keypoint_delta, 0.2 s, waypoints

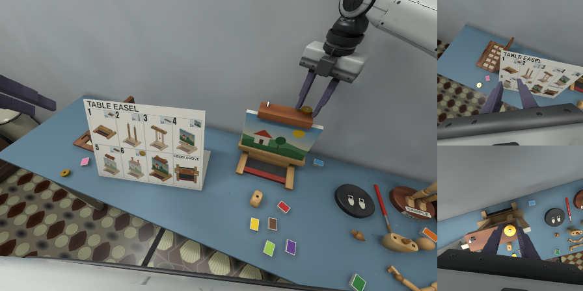R 271 328 412, 0 100 0, 71 0 -70, 41. L -416 247 315, 5 88 48, 98 -14 17, 40. Base. Camera 608, 0 78 63, 100 0 0

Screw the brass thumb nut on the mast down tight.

R500500500485500475515500525 L500500500
